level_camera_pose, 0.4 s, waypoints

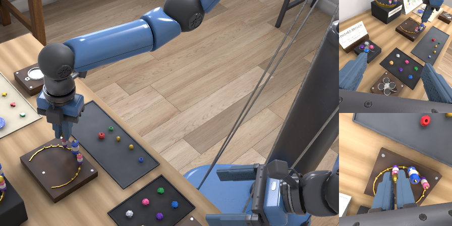R -163 779 652, 0 100 0, 98 0 -20, 11. L 174 638 410, -82 53 23, 27 0 96, 94. Base. Camera 861, 9 72 69, 99 -12 0
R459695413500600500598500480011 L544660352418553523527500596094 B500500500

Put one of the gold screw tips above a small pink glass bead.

R459696413500600500598500480001 L544660353
